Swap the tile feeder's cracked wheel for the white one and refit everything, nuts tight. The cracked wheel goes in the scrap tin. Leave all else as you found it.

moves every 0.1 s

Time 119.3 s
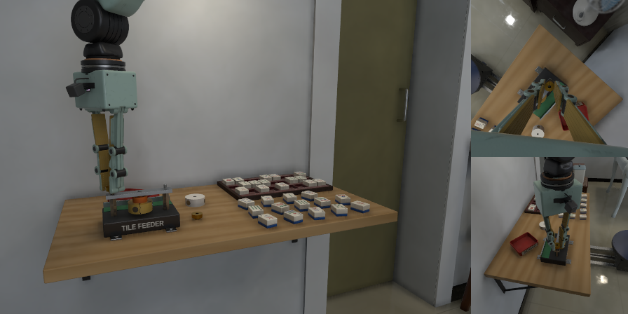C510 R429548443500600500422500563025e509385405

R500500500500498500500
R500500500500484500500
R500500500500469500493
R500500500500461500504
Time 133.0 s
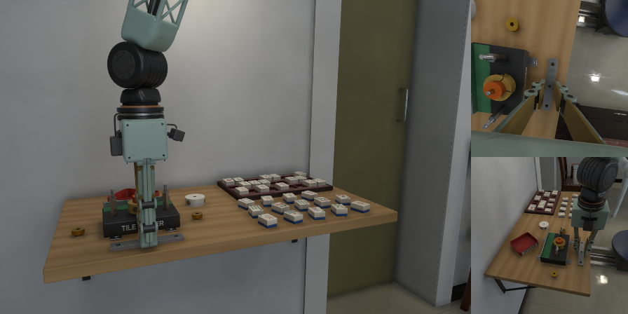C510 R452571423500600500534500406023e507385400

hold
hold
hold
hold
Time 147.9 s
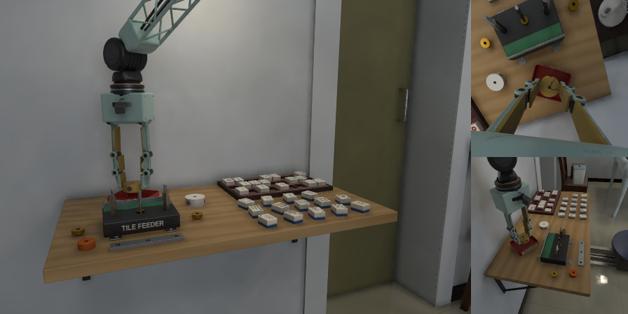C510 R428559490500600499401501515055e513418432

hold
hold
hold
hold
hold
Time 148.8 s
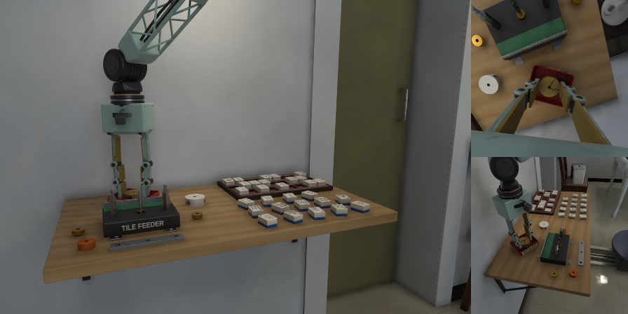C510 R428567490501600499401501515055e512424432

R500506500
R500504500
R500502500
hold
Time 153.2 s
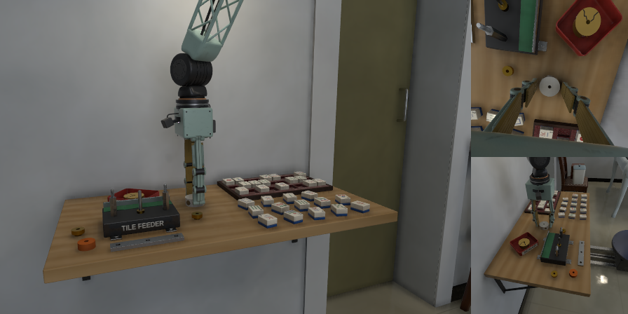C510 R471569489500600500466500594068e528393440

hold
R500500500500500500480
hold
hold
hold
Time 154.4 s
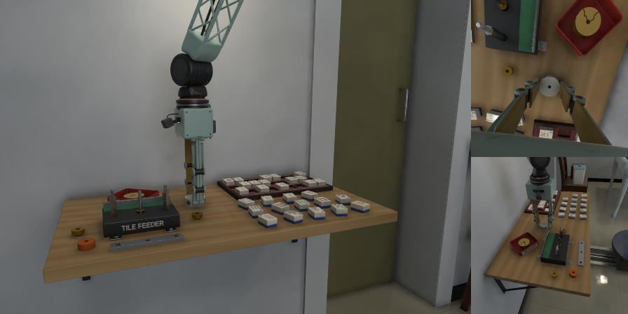C510 R471569489500600500466500594055e528393440

R500496500
R500493500
R500490500
R499477499
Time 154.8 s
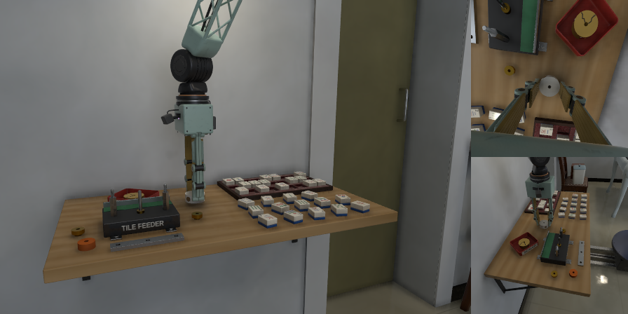C510 R471565489500600500466500594055e529391439

R498463497
R494455490
R487456481
R481461471
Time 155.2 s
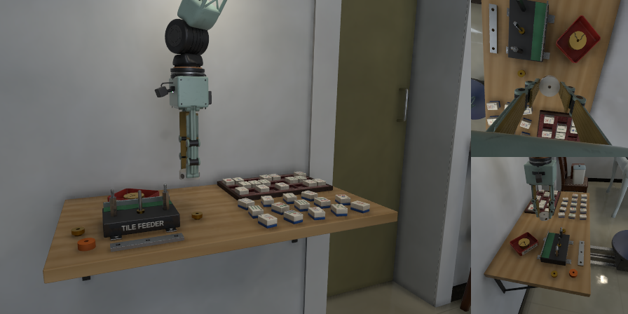C510 R467547483499600500466499594055e531378433

R477467464
R474477459
R471484456
R470492455
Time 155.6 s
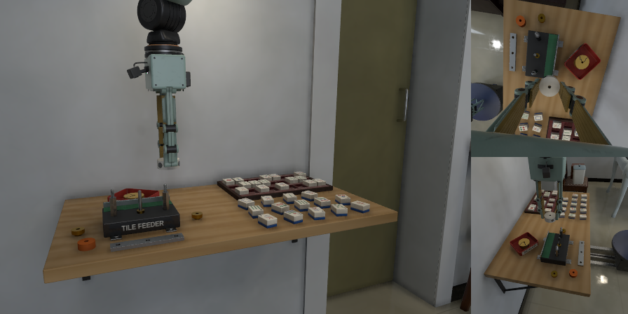C510 R455537465500600501466499594055e526370420

R471499456
R473508458
R477515463
R485521477
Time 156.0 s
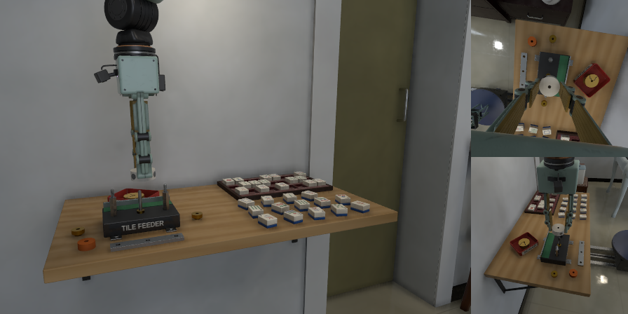C510 R444542449501600501466500594055e518373409

R493520491
R499513499
R500505501
hold
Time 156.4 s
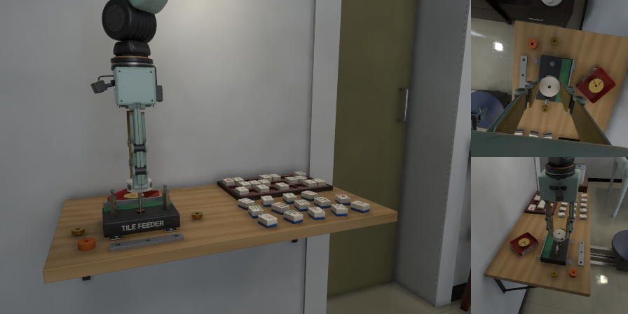C510 R443546448500600500466500594055e516377409

hold
hold
R500501500
R500503500
R500504500
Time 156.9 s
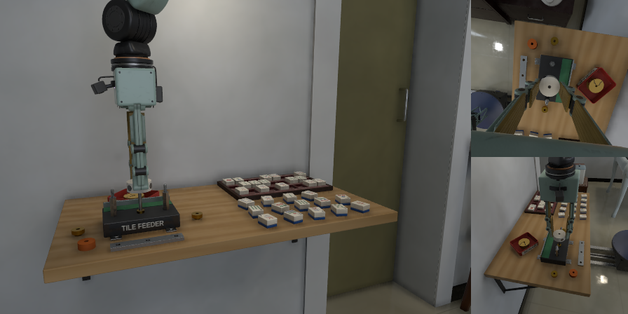C510 R443547448500600500466500594055e515378409

R500505500
R500505500
R500506500
R501506500
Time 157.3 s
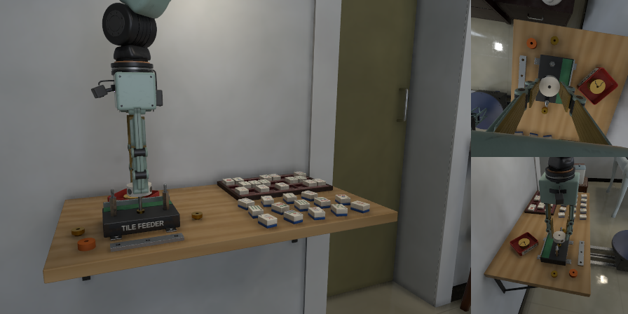C510 R443549448500600500466500594055e515379410

R500506500
R500506500
R500505500
R500506500
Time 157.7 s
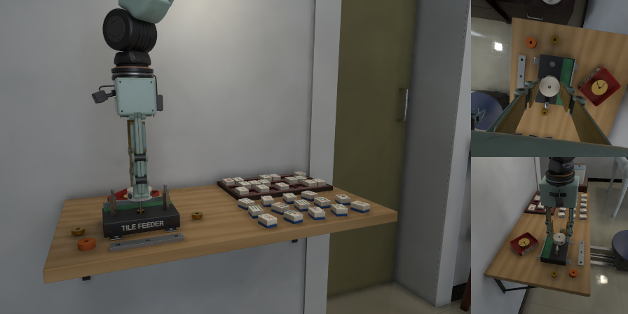C510 R443552448500600500466500594055e514381410

R500505500
R500505500
R501505500
R500506500
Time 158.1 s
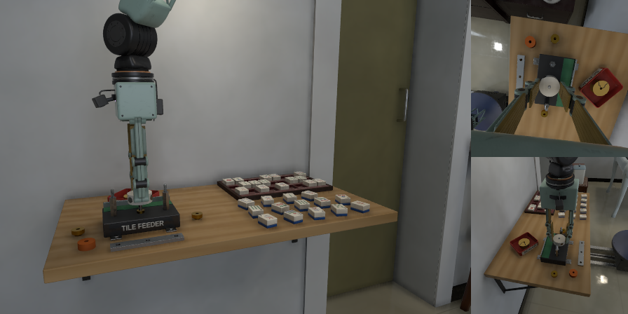C510 R443554448500600500466500594055e513383410

R500506500
R500505500
R500505500
R500506500
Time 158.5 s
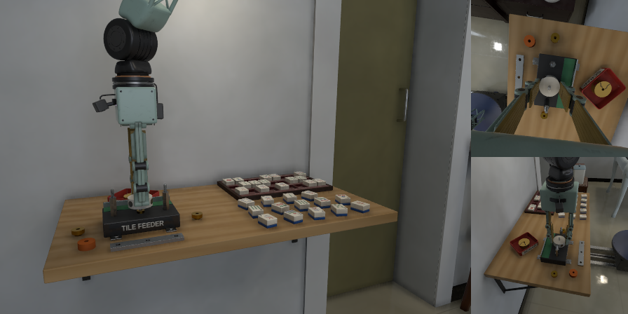C510 R443556448500600500466500594055e513384411

R500506500
R500506500
R500505500
hold
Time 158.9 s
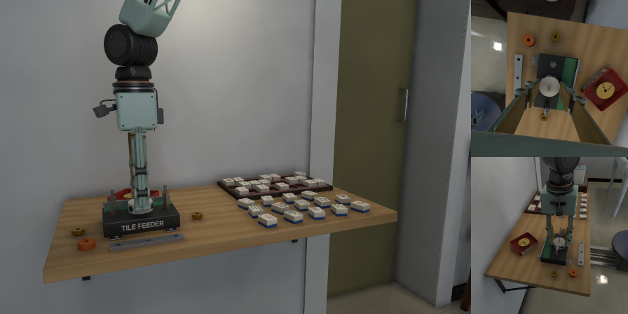C510 R443559448500600500466500594055e512386411

hold
R500501500500500500513
hold
hold
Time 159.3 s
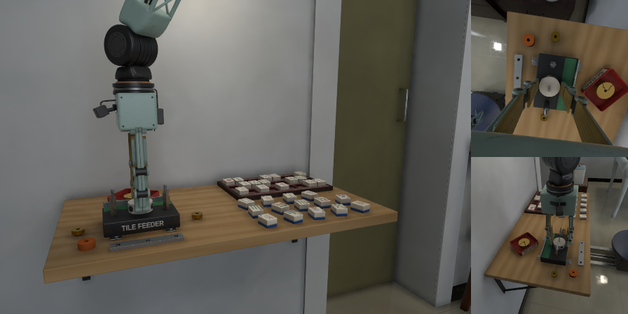C510 R443559448500600500466500594067e512386411

hold
hold
hold
R500496500
R500492500
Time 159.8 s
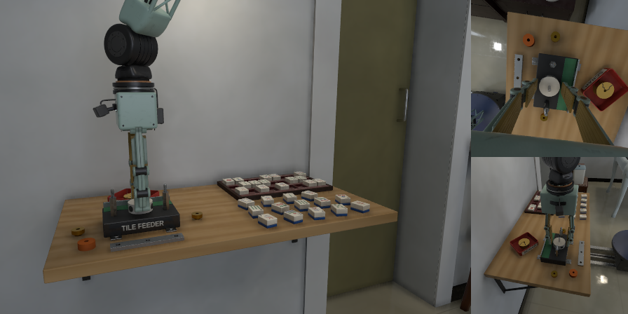C510 R443558448500600500466500594068e512386411

R500487500
R500484500
R500478500
R499472499
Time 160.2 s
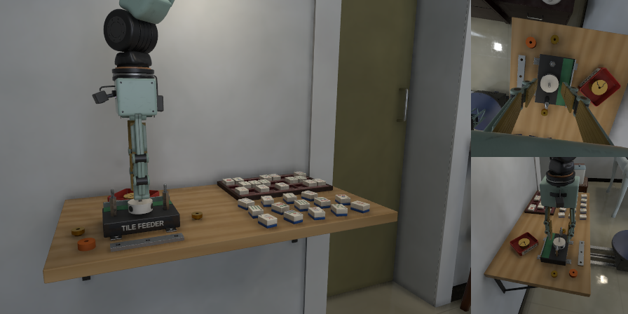C510 R443550448500600500466500594068e514381410

R495468493
R490470485500500500478
R480481472
R473493460
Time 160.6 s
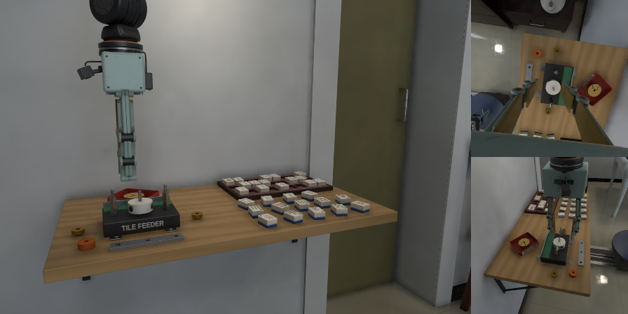C510 R437539439499600500466500594059e515373404

R468500456
R469503456
R474516462
R479532470
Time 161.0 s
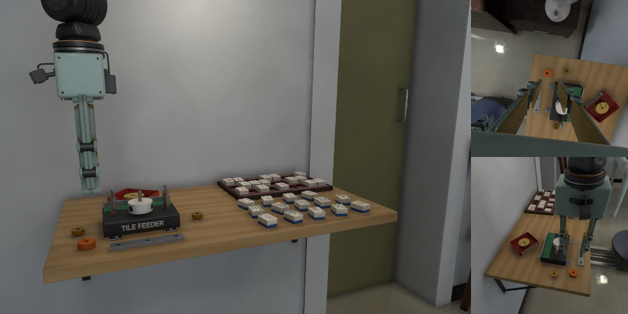C510 R424544422501600501466500594046e507379392

R489543484
R496546495
R500540501
R501528501
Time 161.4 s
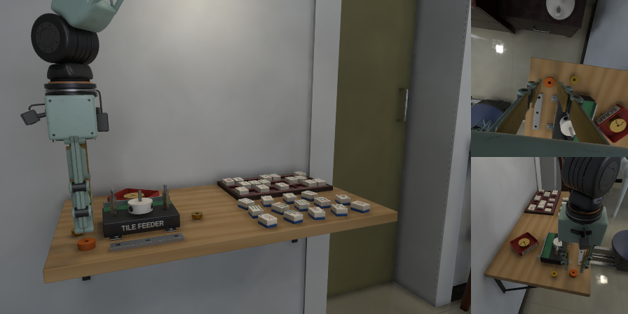C510 R422561419501600500466500594046e500393391

R501513501
hold
hold
R500500500500500500500
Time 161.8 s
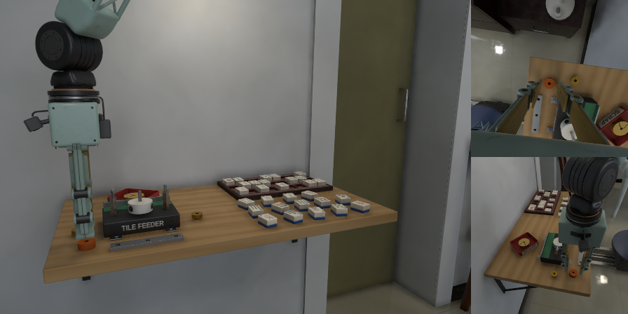C510 R422563419500600500466500594046e500394392

hold
hold
hold
hold
hold
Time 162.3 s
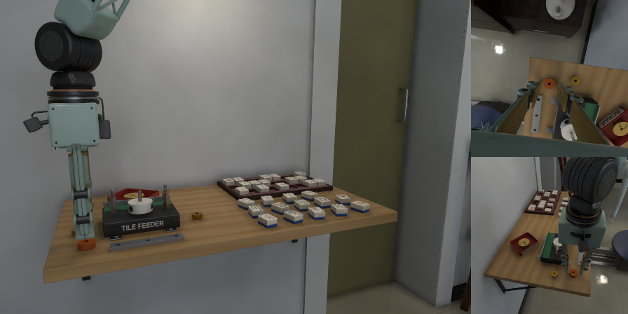C510 R422564419500600500466500594046e500395392

R500509500
R500517500
R500517500
R500510500
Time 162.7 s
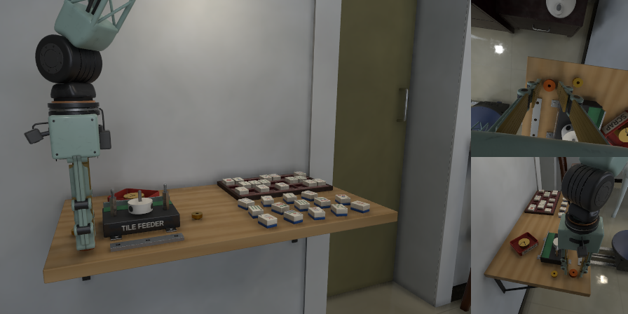C510 R422569419500600500466500594046e498399392

R500505500
R500504500
hold
R500500500500500500482
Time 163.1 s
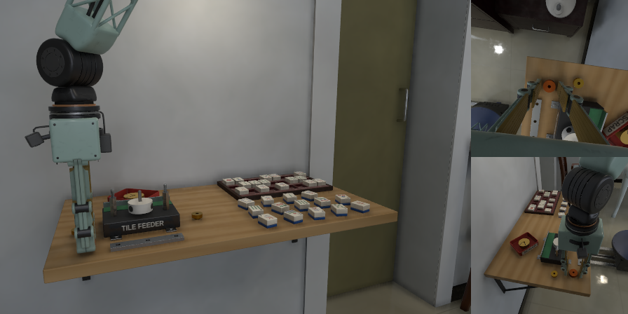C510 R422570419500600500466500594046e498400392

hold
hold
hold
hold
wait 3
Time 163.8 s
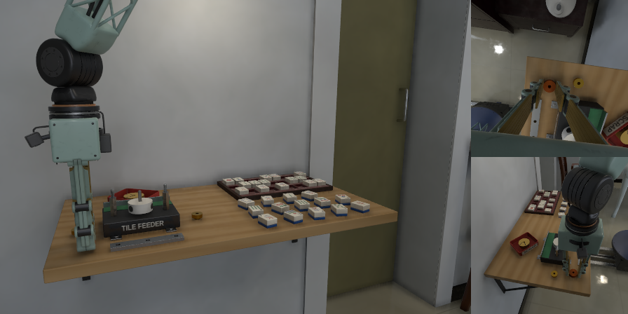C510 R422570419500600500466500594033e498400392

R500498500
R500496500
R500493500
R500490500
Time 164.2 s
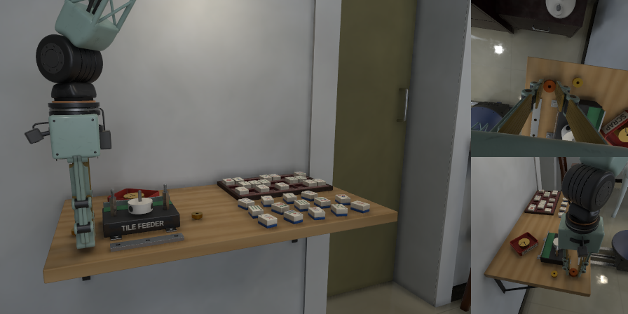C510 R422568419500600500466500594033e498399392

R500479500
R500467500
R500456500
R501453501
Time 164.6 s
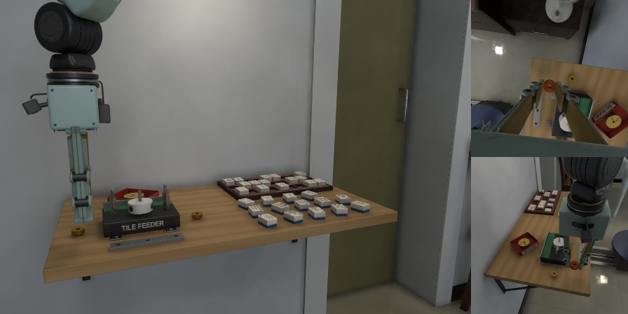C510 R422556419499600500466499594033e502388391

R506454507
R511459516
R519475528
R526490537
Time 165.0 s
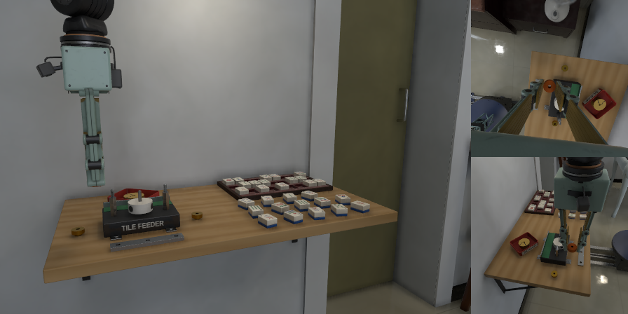C510 R428539428500600500466499594033e509376393

R528499542
R529501541
R525509537
R521517531
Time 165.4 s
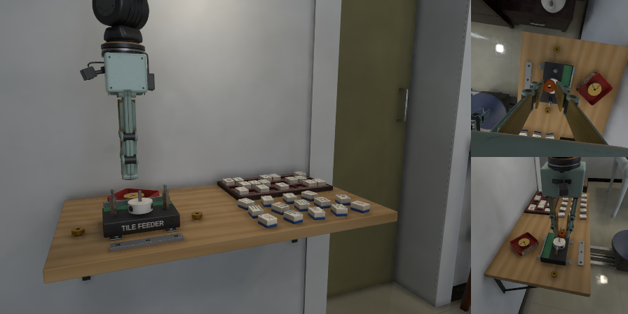C510 R440541444499600499466501594033e516374405

R513521519
R506519507
R501512501
R500504500
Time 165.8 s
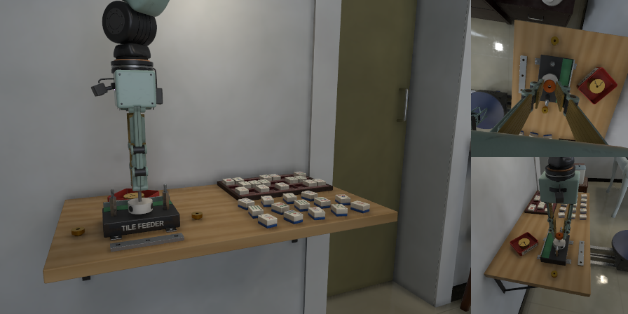C510 R443548448500600500466500594033e515378409

hold
hold
hold
R500501500
R500503500
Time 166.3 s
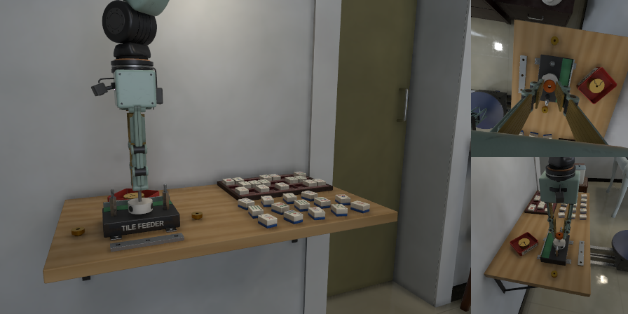C510 R443548448500600500466500594033e515378409

R500505500
R500506500
R500506500
R500506500
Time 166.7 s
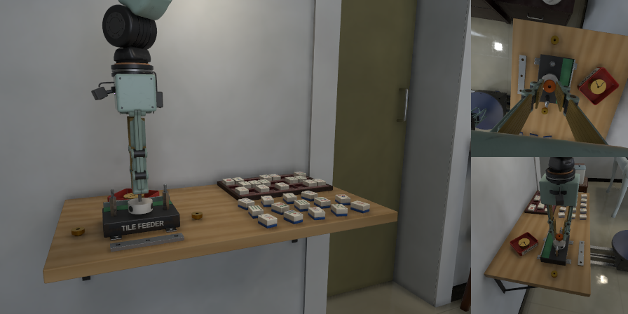C510 R443550448500600500466500594033e514380410

R500505500
R500505500
R500506500
R500506500
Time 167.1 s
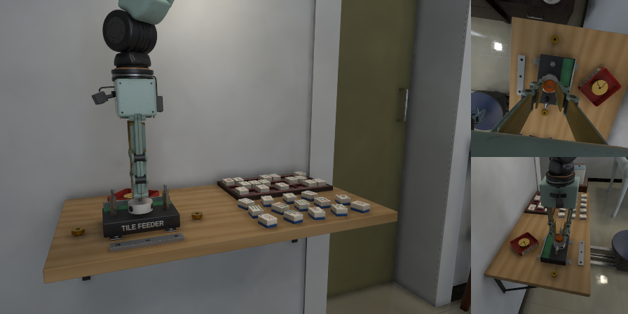C510 R443553448500600500466500594033e514382410

R500505500
R500505500
R500506500
hold
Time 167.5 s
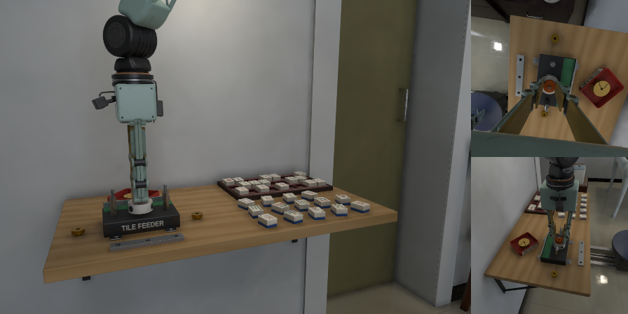C510 R443555448500600500466500594033e513383410

hold
R500500500
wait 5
R500500500500500500513
hold
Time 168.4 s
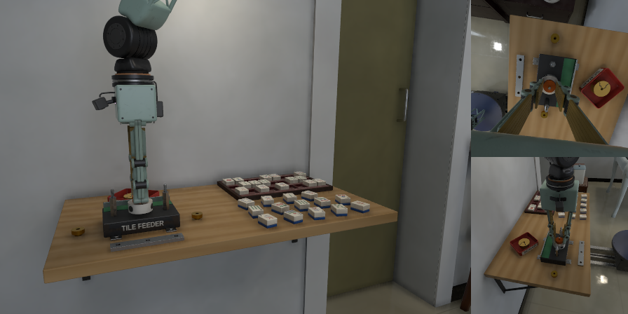C510 R443555448500600500466500594040e513383410

hold
hold
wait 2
R500498500
R500495500
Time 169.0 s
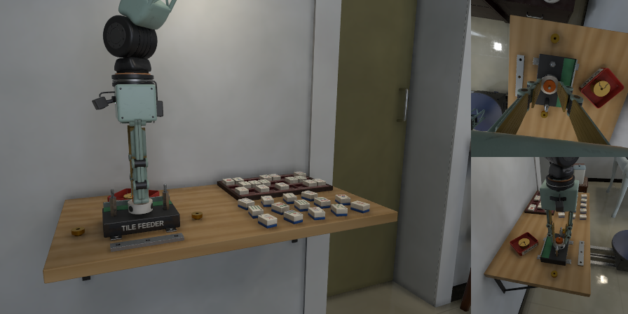C510 R443554448500600500466500594046e513383410

R500491500
R500489500
R500485500
R501481499
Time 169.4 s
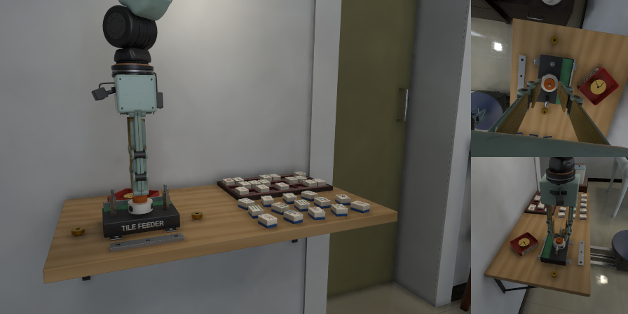C510 R443549448500600500466500594046e515379409

R504474492
R507472482500500500492
R513481467
R517497456
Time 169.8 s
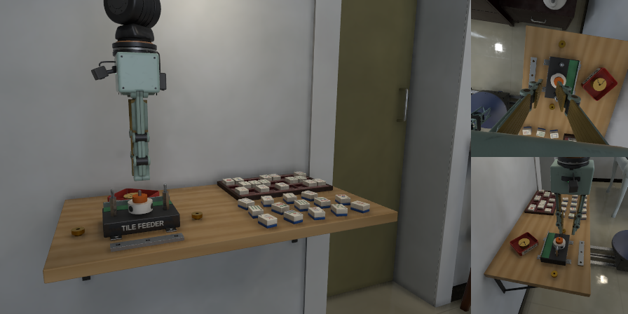C510 R447540437499600501466499594038e518368404

R517518457
R515533465
R510546477
R506547486
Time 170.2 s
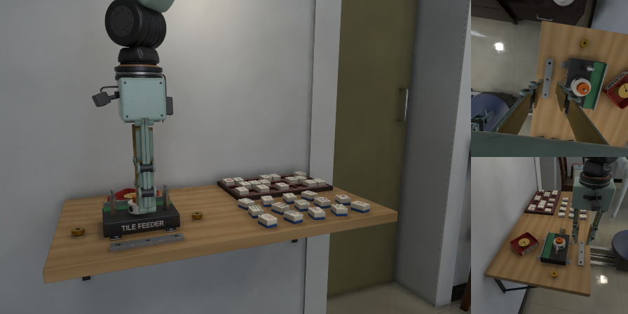C510 R452555424500600501466499594038e514371397

R503539494
R500527499
R500513500
R500504500
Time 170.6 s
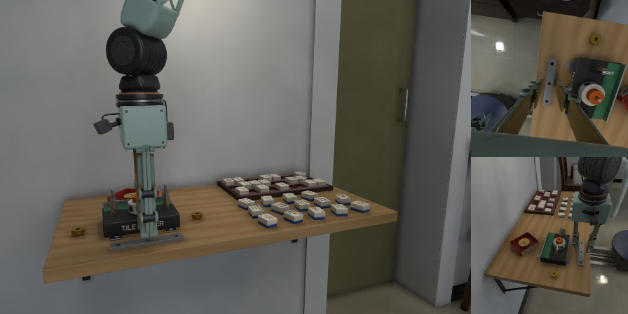C510 R452565423500600500466500594038e509380398

hold
hold
hold
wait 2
R500507500
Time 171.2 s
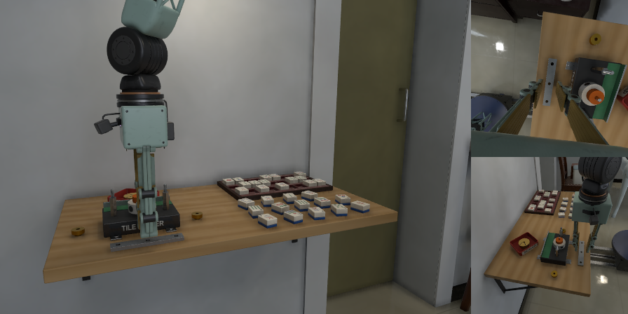C510 R453565423500600500466500594038e509380398

R500514500
R500515500
R500509500
R500504500
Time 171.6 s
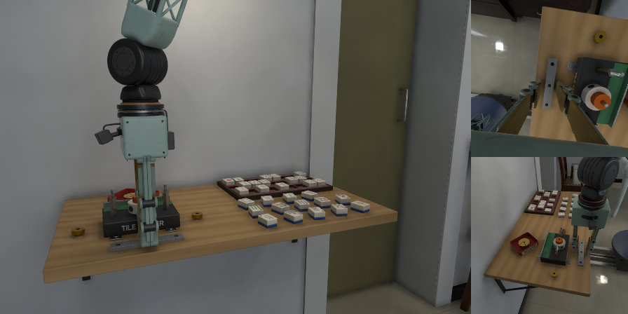C510 R453570423500600500466500594038e507384399

R500503500
hold
R500500500500500500478
hold
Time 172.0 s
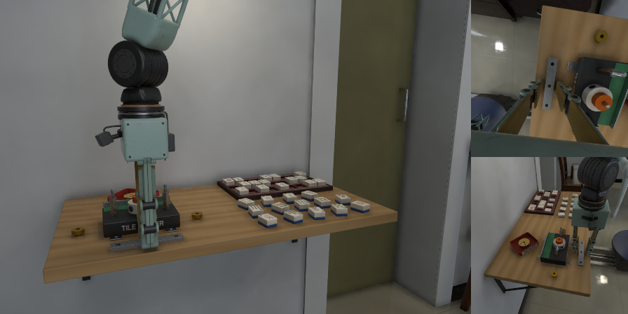C510 R453571423500600500466500594036e507384399

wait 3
R500500500500500500492
hold
hold
R500498500
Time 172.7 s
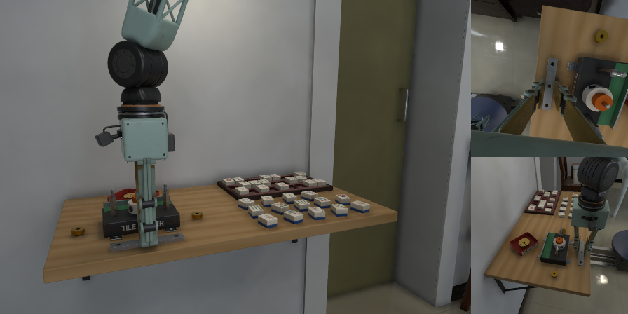C510 R453571423500600500466500594023e507384399

R500496500
R500493499
R500489499
R500478500
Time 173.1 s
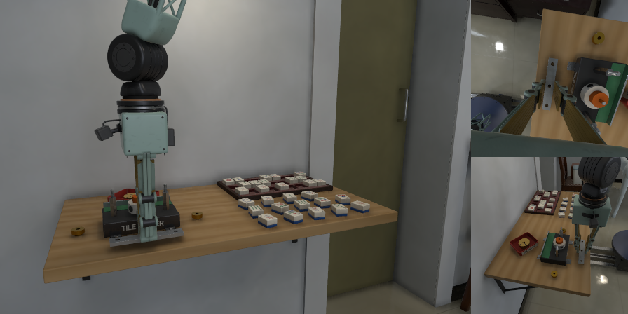C510 R453567423500600500466500594023e508382399

R500466501
R500457500
R499453501
R496454509
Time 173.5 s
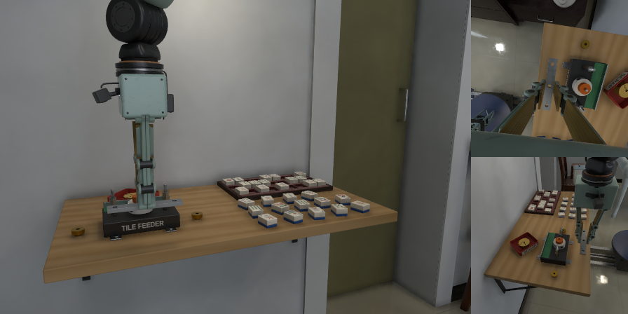C510 R452548423499600501466499594023e514369396

R492459519
R487475532
R483490542
R481502545
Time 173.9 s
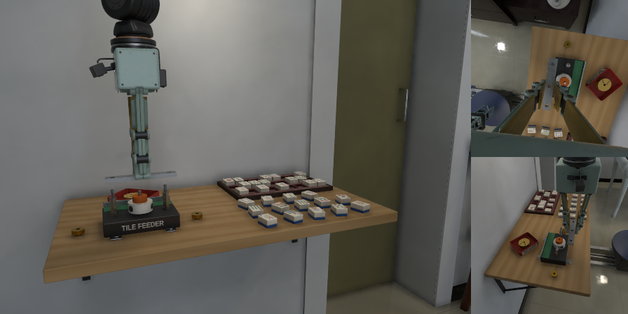C510 R447539438501600499466501594023e518366401

R483509541
R489514527
R495518513
R499513504
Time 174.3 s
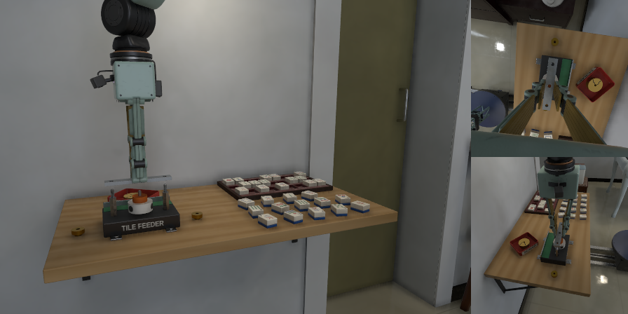C510 R443544448501600499466501594023e516376409

hold
hold
hold
hold
